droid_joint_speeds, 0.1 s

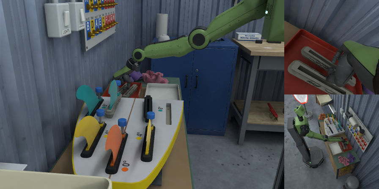R joints 49 4 28 -43 -1, 713 -214 32, -4 -5 -100, 100 -5 -4, 6, tips 17 32 107, 18 61 108, 7 45 63, -10 43 55. Torso joints 778. Base. Camera 335 945 485, 21 -91 -36, -97 -23 1

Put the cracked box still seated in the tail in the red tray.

[0.05, 0.00, -0.15, 0.10, 0.00, 1.00, 0.000, 0.000, 0.000, 0.000, 0.000, 0.000, 0.000, 0.000, 0.000, 0.000, 0.000, 0.000, 0.000, 0.000, 0.000, 0.00]
